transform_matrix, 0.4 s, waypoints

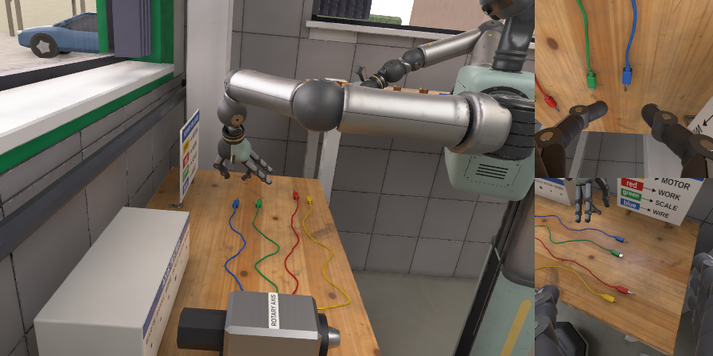R 456 -244 319, 60 55 -58, 73 -68 11, 126, tips 0 -75 145, 23 74 147, 0 74 147, -23 74 147. L 681 73 139, 9 -42 -90, 96 27 -3, 33, tips 0 27 145, 23 -101 130, 0 -24 147, -23 -101 130. Base. Camera 261 1050 555, 29 -88 -37, -93 -34 9
right matrix: 0.331 0.727 0.601 0.456 0.489 -0.677 0.549 -0.244 0.807 0.113 -0.580 0.319; gripper: 0.126; thumb: 0.000 -0.075 0.145; index: 0.023 0.074 0.147; middle: 0.000 0.074 0.147; ring: -0.023 0.074 0.147
left matrix: -0.253 0.963 0.092 0.681 0.865 0.268 -0.423 0.073 -0.432 -0.027 -0.901 0.139; gripper: 0.033; thumb: 0.000 0.027 0.145; index: 0.023 -0.101 0.130; middle: 0.000 -0.024 0.147; ring: -0.023 -0.101 0.130
base: 0.000 0.000 0.000

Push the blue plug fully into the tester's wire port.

right matrix: 0.329 0.728 0.602 0.456 0.490 -0.677 0.549 -0.244 0.807 0.114 -0.580 0.319
left matrix: -0.191 0.977 0.094 0.693 0.886 0.212 -0.412 0.045 -0.423 0.004 -0.906 0.072; thumb: 0.000 0.026 0.145; index: 0.023 -0.103 0.129; ring: -0.023 -0.103 0.129
